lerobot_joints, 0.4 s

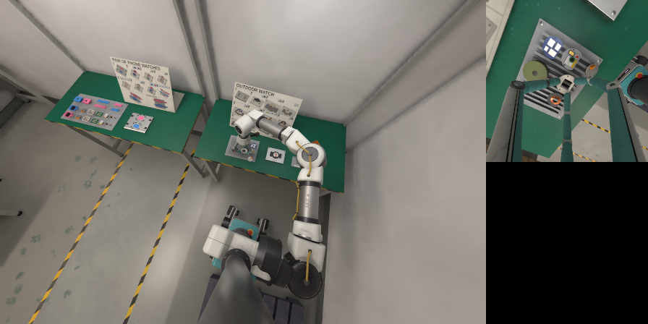R joints 105 -5 -116 64 -70 70 57, 554 177 792, 0 0 -100, -99 -11 0, 32, tips 0 -22 199, 20 12 199, -19 12 199. Torso joints 266. Camera 128 19 1764, 33 13 -93, 35 -94 0
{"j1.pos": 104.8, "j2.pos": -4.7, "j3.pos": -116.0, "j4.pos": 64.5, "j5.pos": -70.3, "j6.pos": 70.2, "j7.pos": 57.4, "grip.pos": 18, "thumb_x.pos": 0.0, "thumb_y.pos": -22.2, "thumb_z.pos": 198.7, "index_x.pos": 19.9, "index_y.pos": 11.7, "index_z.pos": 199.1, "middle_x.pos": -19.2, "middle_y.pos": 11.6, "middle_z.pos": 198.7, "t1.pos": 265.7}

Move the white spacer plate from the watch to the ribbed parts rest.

{"j1.pos": 103.4, "j2.pos": -5.4, "j3.pos": -116.6, "j4.pos": 63.8, "j5.pos": -71.1, "j6.pos": 69.0, "j7.pos": 57.7, "grip.pos": 18, "thumb_x.pos": 0.0, "thumb_y.pos": -25.2, "thumb_z.pos": 198.7, "index_x.pos": 20.9, "index_y.pos": 11.7, "index_z.pos": 199.1, "middle_x.pos": -21.2, "middle_y.pos": 12.6, "middle_z.pos": 198.7, "t1.pos": 265.7}
